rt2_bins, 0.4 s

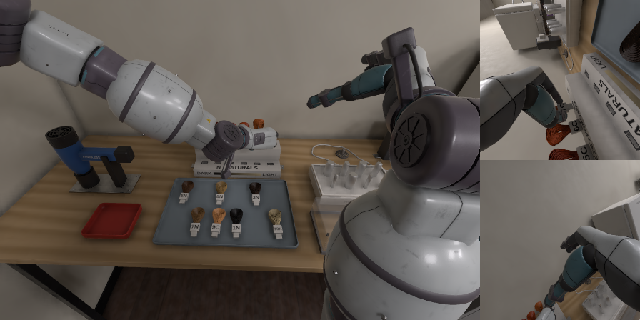R 673 24 401, 62 68 -39, 79 -52 33, 119, tips 21 -14 152, 30 130 154, 6 130 155. L 838 243 125, 81 40 -43, -46 89 -4, 9, tips 22 -37 153, 23 -77 155, 9 -55 82. Camera 226 35 540, 71 32 -63, 42 -91 0

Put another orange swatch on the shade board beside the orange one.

0 128 128 128 128 128 128 0 128 128 128 128 128 128 128 128 128 127 128 125 128 128 128 255 129 129 128 128 128 128 128 128 129
